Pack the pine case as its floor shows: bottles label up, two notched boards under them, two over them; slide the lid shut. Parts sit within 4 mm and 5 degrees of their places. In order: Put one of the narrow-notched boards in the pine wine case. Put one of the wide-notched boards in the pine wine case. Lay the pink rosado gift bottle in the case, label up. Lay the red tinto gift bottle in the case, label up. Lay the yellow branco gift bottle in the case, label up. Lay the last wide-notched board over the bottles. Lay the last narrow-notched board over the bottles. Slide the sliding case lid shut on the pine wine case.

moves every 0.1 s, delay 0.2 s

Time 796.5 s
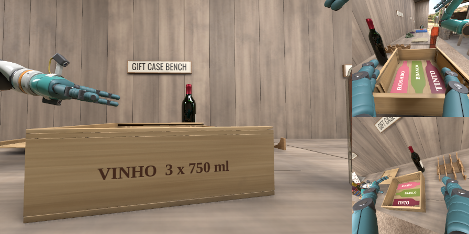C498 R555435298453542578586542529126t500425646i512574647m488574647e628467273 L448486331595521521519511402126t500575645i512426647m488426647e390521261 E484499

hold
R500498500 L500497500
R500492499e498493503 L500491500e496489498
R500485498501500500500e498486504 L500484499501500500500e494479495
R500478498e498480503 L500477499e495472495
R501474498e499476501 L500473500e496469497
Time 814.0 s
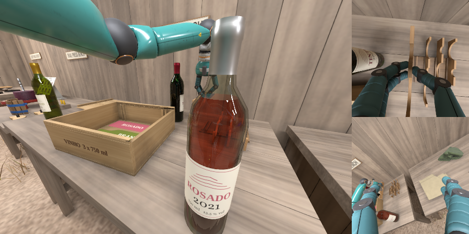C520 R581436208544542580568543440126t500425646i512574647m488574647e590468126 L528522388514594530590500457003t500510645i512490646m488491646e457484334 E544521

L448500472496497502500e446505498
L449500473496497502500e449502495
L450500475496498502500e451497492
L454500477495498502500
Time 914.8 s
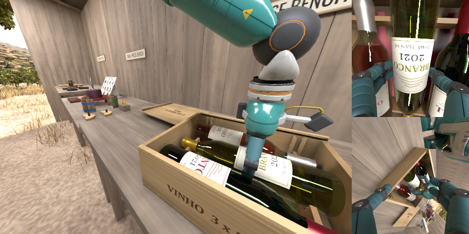C520 R590509283433575502429438467079t500452645i512548646m488547647e592473217 L538547305506600507442509419069t500544645i512458647m488458647e475449325 E544521

L499494498t500504500m500497500
L498492498i500497500m500497500
L498488498t500505499
L498487499500499501500i500499500
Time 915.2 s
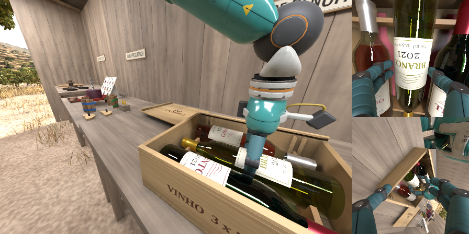C520 R589509283433575502429438467079t500452645i512548646m488547647e592473217 L538545305507599507442510419072t500545645i512455647m488455647e475449325 E544521

L498488499t500505499
L499491500t500502500
Lt500499501
Lt500498501
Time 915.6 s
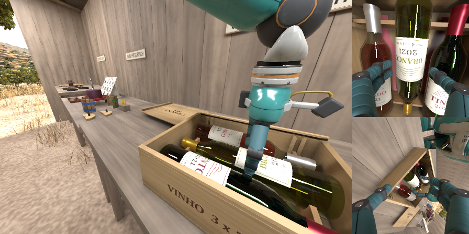C520 R590509283433575502429438467079t500452645i512548646m488547647e592473217 L537540305506600507442509419078t500549644i512454647m488454647e474446325 E544521

hold
Lt500498500
L501499499t500502500i500497499m500497499
L507499496499500501500
L514498493497500503500i500498500
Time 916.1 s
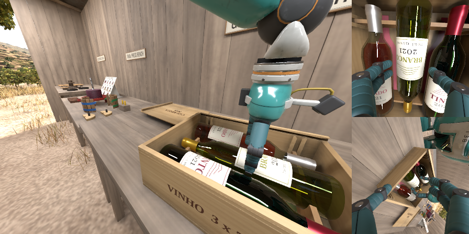C520 R589509283433575502429438467079t500452645i512548646m488547647e592473217 L537540305506600507442509419076t500547645i512454647m488454647e473445325 E544521

L520498490495500504500m500499500
L524499488494500505500e523509489
L524500488494500505500
L521502489495500504500
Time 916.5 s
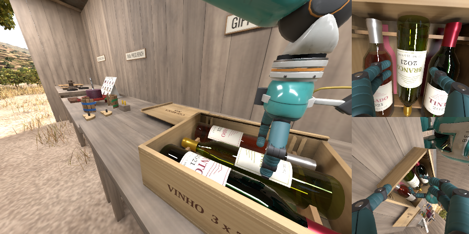C520 R590509283434575502429438467079t500452645i512548646m488547647e592473217 L544539301501600502442502418081t500549645i512451647m488451646e478447323 E544521

L512510493497500502500
L504516497
L500516499
L499514499
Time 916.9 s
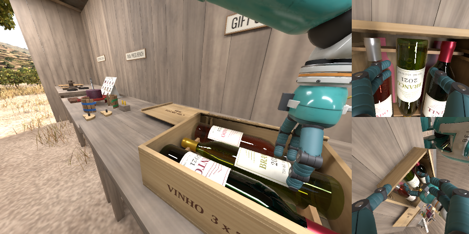C520 R589509283433575502429438467079t500452645i512548646m488547647e592473217 L551542297496600495442494419081t500549645i512452647m488451646e487453319 E544521

L500511499
L500507500
L500503500
hold
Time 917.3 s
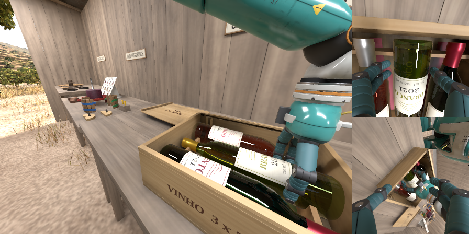C520 R589509283434575502429438467079t500452645i512548646m488547647e592473217 L551548296496600495442494419081t500549645i512452647m488451646e489457319 E544521

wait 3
L500500501
hold
hold
Lt500496500i500504500m500504500
L500501501t500495500i500505500m500505500
Lm500505500
Lt500502500i500505500m500505500
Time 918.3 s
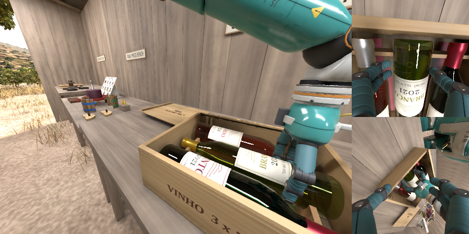C520 R590509283433575502429438467079t500452645i512548646m488547647e592473217 L551548297496600496442494419077t500548645i512453647m488454647e489457319 E544521

L500500500t500502500i500505500m500505500
Li500505500m500505500
Li500505500m500499500
Lt500492500m500505500
Lt500479498i500514498m500515498
Lt500467494i500524495m500524495
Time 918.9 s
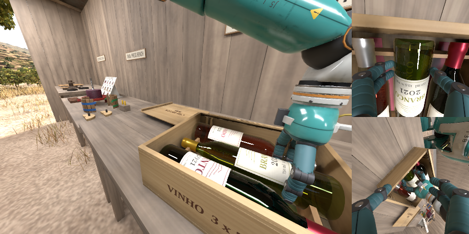C520 R589509283433575502429438467079t500452645i512548646m488547647e592473217 L551548297496600496442494419072t500548645i512459647m488459647e489457319 E544521

Lt500466492i500527494m500527494
L500500500t500465492i500529494m500528494
L500501500m500528494
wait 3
L500500500
hold
L500499500
L499498500501500499500
L499498500502500498500
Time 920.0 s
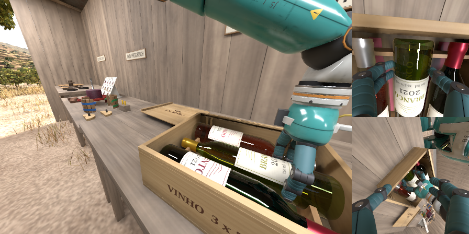C520 R590509283433575502429438467079t500452645i512548646m488547647e592473217 L551549297496600495442494419067t500545645i512460646m488460646e489457319 E544521

L499498500504500497500
L499498500506500496500
L499498500506500496500
L499499500505500496500
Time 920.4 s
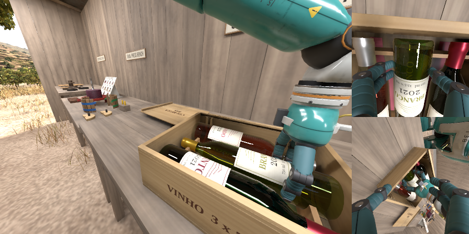C520 R589509283433575502429438467079t500452645i512548646m488547647e592473217 L551548297499600498442498418067t500545645i512460647m488460646e488456319 E544521

L499500500504501497500e501491497
L499501500
hold
L500501500500500500500
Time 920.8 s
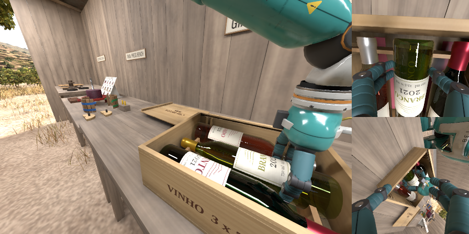C520 R589509283434575502429438467079t500452645i512548646m488547647e592473217 L550548297505600506442508419067t500545645i512460647m488460646e488452318 E544521

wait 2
Lt500482498i500515498m500514498
L499500500t500501500i500501500m500501500
Lt500501500i500499500m500499500
L500499500t500502500i500498500m500498500
Lt500503500i500497500m500497500
L500498500t500505500i500493500m500493500
L500495500t500504500
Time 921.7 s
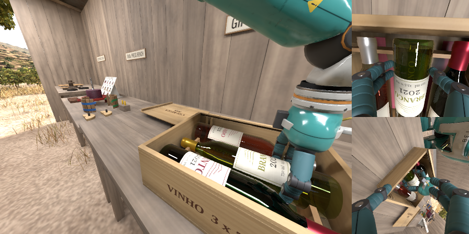C520 R589509283433575502429438467079t500452645i512548646m488547647e592473217 L550548297505600506442508419072t500548645i512458647m488458646e488452318 E544521

L500490500t500500501m500496500
L499485499t500498500
L499481498t500498500
L499483499
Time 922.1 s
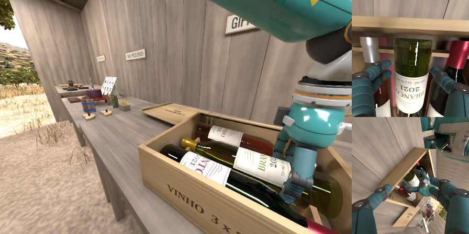C520 R589509283433575502429438467079t500452645i512548646m488547647e592473217 L550546297505600507442508419082t500552645i512452647m488452647e488450318 E544521

L499489500
L500495500
hold
hold
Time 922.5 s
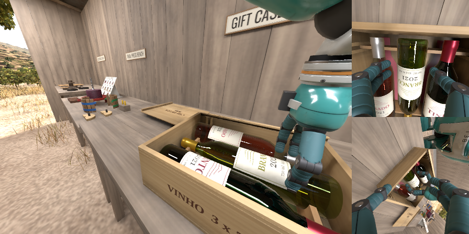C520 R590509283434575502429438467079t500452645i512548646m488547647e592473217 L550539296505600507442508419081t500549645i512451647m488452647e486447318 E544521

L500500500500500499500
hold
hold
E498500
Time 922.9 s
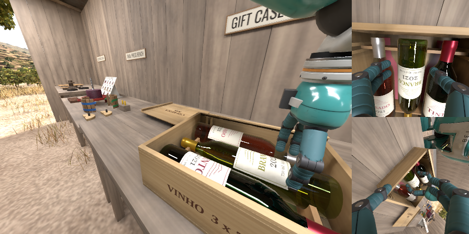C520 R589509283433575502429438467079t500452645i512548646m488547647e592473217 L550539296505600507442508419081t500549645i512451647m488452647e486446318 E544521

E481500
E452500
E418500
E392500
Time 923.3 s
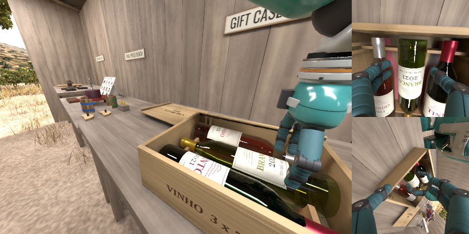C520 R588509284433575501430438466079t500452645i512548646m488547647e592473219 L549539297506600507443509418081t500549645i512451647m488452647e484446318 E543521

E383500
E393500
E421500
hold
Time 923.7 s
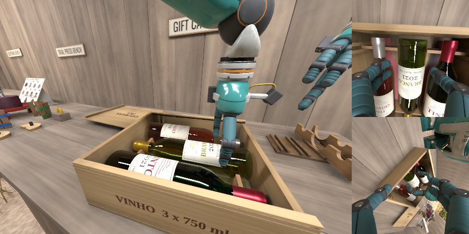C520 R559509316439575475449438441079t500452645i512548646m488547647e588473257 L517539313502600508480509402081t500549645i512451647m488452647e450446306 E520521

hold
hold
hold
hold
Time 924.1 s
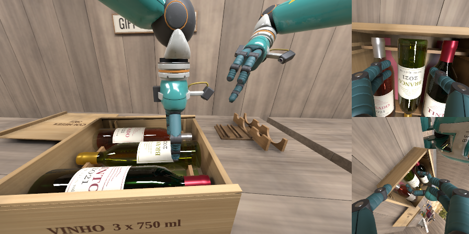C520 R533509330447575459466438430079t500452645i512548646m488547647e577473281 L494539315500600509507509401081t500549645i512451647m488452647e430446291 E505521

hold
hold
R505503503501503499500t500507500i500492500m500493500
R513507505503508496500t500511500i500487500m500488500
R523512509505514493500t500510500i500487500m500488500
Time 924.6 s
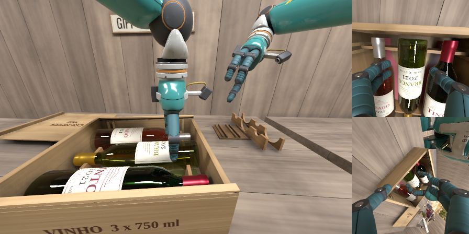C520 R533509331448575459466438429078t500452645i512548646m488547647e577473282 L494539315500600509507509401081t500549645i512451647m488452647e430446291 E505521

R531515512507519490500t500511500i500488500m500488500
R536518514508522489500t500511500i500488500m500488500
R538520515509524488500t500512500i500488500m500488500
R538521516509524487500t500503499i500498500m500497499
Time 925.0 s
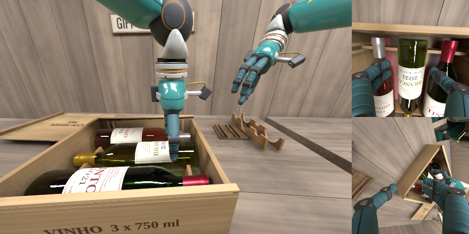C520 R544515335450584478443449435050t500465645i512532646m488533647e588474277 L494539315500600509507509401081t500549645i512451647m488452647e430446291 E505521

R538520516509524487500t500513496i500491498m500490497 L500499500
R537520516509524488500t500503500i500499500m500499500 L500494499
R536520515509524488500t500511497i500491498m500491498 L500488499
R536520515509523488500t500499502i500500501m500500501 L500479499
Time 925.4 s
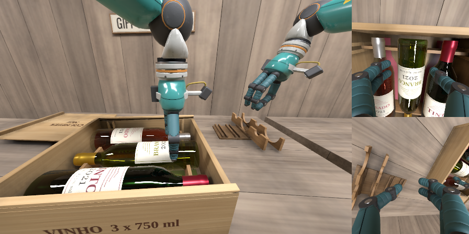C520 R561524343464593506416470456028t500477643i512523645m488522645e601474269 L494539315500600509507509401081t500549645i512451647m488452647e430446291 E505521

R535519515508522488500t500506499i500494499m500494499 L500471500
R532518514508521489500t500496502i500502501m500503501 L500467500
R528517513508519490500i500502501 L500468499e498482493
R522513510506515492500m500503501 L500476499
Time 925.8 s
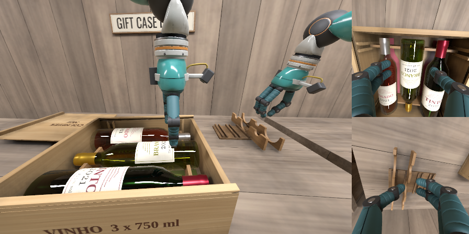C520 R577532350486596526402490485020t500482644i512519645m488519645e607475264 L494528315500600509507509401081t500549645i512451647m488452647e428442289 E505521

R515508507503510495500 L500484500
L500492500
R501501501501501499500 L500498500
hold
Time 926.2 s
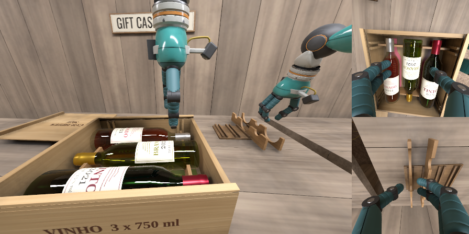C520 R586537354501594534400500504027t500477645i512521646m488522646e608476264 L494519315500600509507509401081t500549645i512451647m488452647e427436287 E505521

R501500499500500500500
hold
R500500500
hold
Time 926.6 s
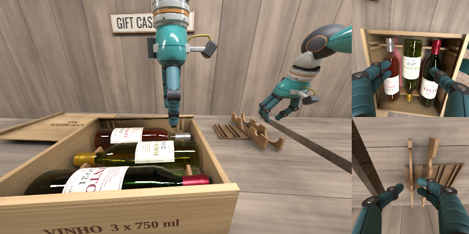C520 R586537354502594535400500505027t500477645i512521646m488522646e608476263 L494519315500600509507509401081t500549645i512451647m488452647e427436287 E505521

hold
R500500501
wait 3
R499506503t500502500i500498500m500499500
R498513506t500511497i500492498m500492498
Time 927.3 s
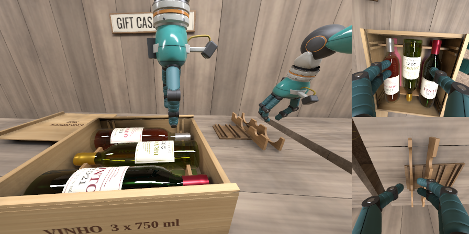C520 R586537354502594535400500505027t500477645i512521646m488522646e608476264 L494519315500600509507509401081t500549645i512451647m488452647e427436287 E505521

R498521509500501500500t500503499i500497499m500498499
R499524510t500511496i500491497m500491497
R499522509t500496502i500503502m500502502
R500518507i500504502m500503502
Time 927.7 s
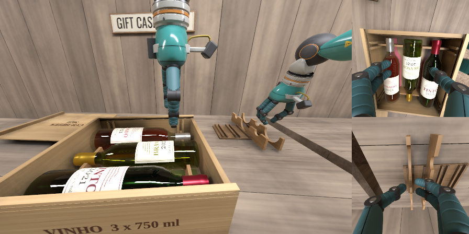C520 R585542357502594535400500505016t500484644i512517645m488518645e605479266 L494519315500600509507509401081t500549645i512451647m488452647e427436287 E505521

R500513504m500504502
R500509502
hold
Rt500499500
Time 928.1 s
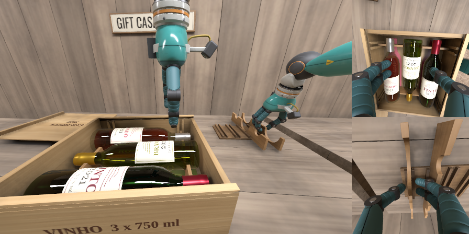C520 R585551360502594534400500506021t500481645i512519647m488519647e601483268 L494519315500600509507509401081t500549645i512451647m488452647e427436287 E505521

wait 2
R500500501t500505500i500495500m500495500 Lt500492500i500508500m500509500
Lt500489500i500512500m500512500
Rt500505500i500494500m500495500 Lt500490500i500512500m500512500
R500500500t500505500i500494500m500495500 Lt500491500i500512500m500512500
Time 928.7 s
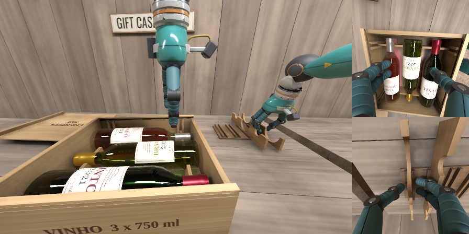C520 R585552360502594535400500505021t500480646i512519647m488518647e601484268 L494519315500600509507509401077t500548645i512453647m488453647e427436287 E505521

Rt500505500i500494500m500495500 Lt500489500i500512500m500512500
Rt500505500i500494500m500495500 Lt500489500i500512500m500512500
Rt500505500i500494500m500495500 Lt500490500i500505500m500505500
Rt500502499i500498499m500499499 Lt500495500i500505500m500505500
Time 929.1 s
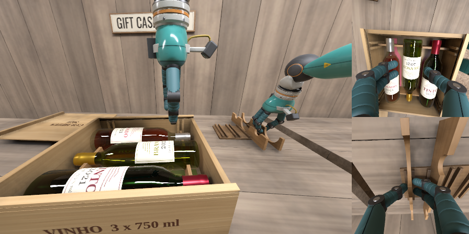C520 R585551360502594535400500505007t500487646i512511647m488512647e601484269 L494519315500600509507509401049t500535646i512468647m488469647e427436287 E505521

Rt500508496i500494497m500494497 Li500502500m500502500
Rt500515492i500489494m500489495 Lt500493498i500507498m500507498
Rt500518491i500485493m500486494 Lt500496499i500503499m500502499
R500500500 Lt500491497i500506498m500506498
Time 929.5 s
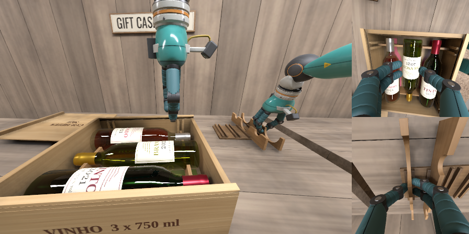C520 R585552360502594535400500506004t500488646i512510647m488510647e601484268 L494519315500600509507509401033t500526646i512475647m488476647e427436287 E505521

Lt500502501i500498501m500498501
R500501500
Lt500505502
R500501500
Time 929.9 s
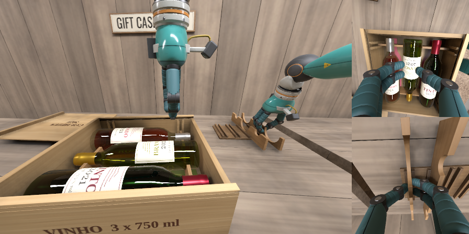C520 R585552360502594535400500505002t500490645i512509647m488509646e601484268 L494519315500600509507509401022t500519644i512480645m488480645e427436287 E505521

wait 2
R500500501
hold
R500499500
R500498500
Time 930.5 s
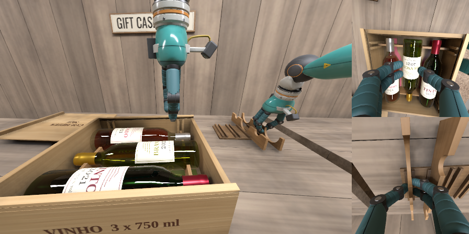C520 R585552360502594535400500505002t500490645i512509647m488509646e601484269 L494519315500600509507509401029t500524646i512477646m488478646e427436287 E505521

R501496500
R500494500
R500488500 L495498501500498499500
R500480500 L487495502501496497500
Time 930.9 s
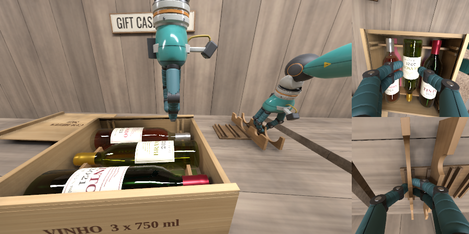C520 R585551360502594535400500505002t500490645i512509647m488509646e601483268 L494519315500600509507509401029t500524646i512477646m488478646e427436287 E505521

R497472499500500501500 L473490504503491493500
R492468498500500504500 L458485506504486489500
R483469495500500509500 L447481507505483486500e433493471
R472474491501500515500 L442480508505481485500e432496463
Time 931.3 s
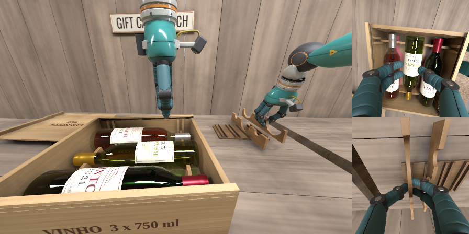C520 R585543360501594535400499506002t500490645i512509647m488509646e602479268 L488516316505599511515510402029t500524646i512477646m488478646e418434285 E505521

R464478488502500520500 L441479508505480485500
R459482486501500523500 L441479508506480485500
R456482486501500525500 L441479508506480485500
R455482486502500525500 L440479508506480484500
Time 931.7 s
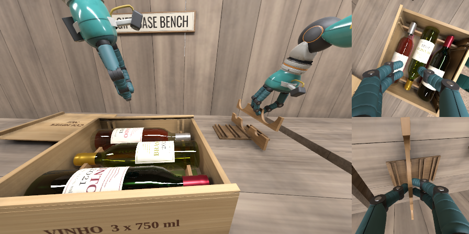C520 R573531357482591537402479505002t500490645i512509647m488509646e607477264 L464508320522595522544511411029t500524646i512477646m488478646e389433269 E505521

R455483485502500525500 L446481509504480484500
R455483485501500525500 L458483509501482484500
R454484487501500525500 L477486509496485483500
R453484487502500525500 L496489510492489481500
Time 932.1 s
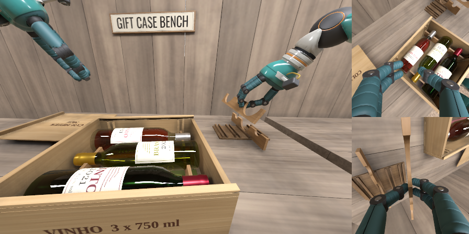C520 R553523351451578539417445504002t500490645i512509647m488509646e611481260 L439499323534586539570504429029t500524646i512477646m488478646e368440247 E505521

R454484487502500525500 L509493510488491480500e503500506
R454484487502500525500 L515495510487492479500e506498512
R453484486502501525500 L517495510487492479500
R453484486502501525500 L517495510487492479500
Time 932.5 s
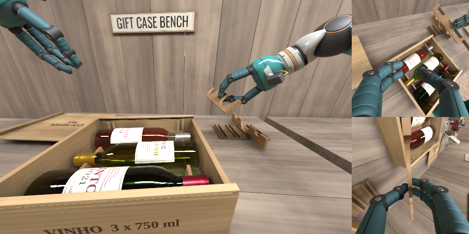C520 R532515345426554541442418503002t500490645i512509647m488509646e612490256 L435494327550578537579475444029t500524646i512477646m488478646e365442243 E505521

R453485486501500525500e482541498 L518496509486493479500
R452484487502500525500 L518496509486493479500
R452485487502500525500 L517496509487493479500
R451484486502500525500 L517495509487492478500
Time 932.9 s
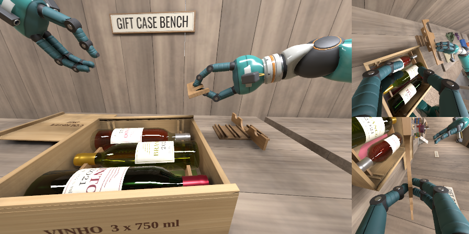C520 R511508339412522542476403501002t500490645i512509647m488509646e607504255 L443491331570566529571441462029t500524646i512477646m488478646e367443249 E505521

R453485486502500524500 L517496509487492479500
R456485487502501523500 L517496508488493480500
R463488490501501519500 L514496507490494483500
R474492493501500513500 L510498505493496488500
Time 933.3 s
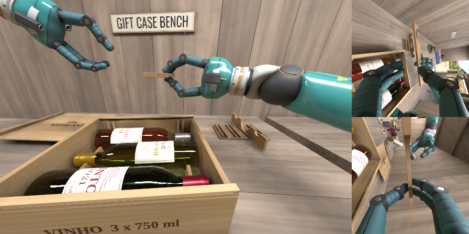C520 R490500333410488542513401498002t500490645i512509647m488509646e591524254 L451489335585546526551416483029t500524646i512477646m488478646e368448254 E505521

R486495496501500507500 L506498502496498493500
hold
R499499499500500501500
R500500500 L500500500
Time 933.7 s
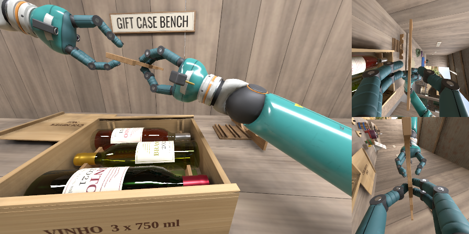C520 R478496330415469542533406497002t500490645i512509647m488509646e574536250 L456487337591533527535406496029t500524646i512477646m488478646e369452257 E505521

hold
hold
hold
L506503502499500498500t500498500i500501500m500501500
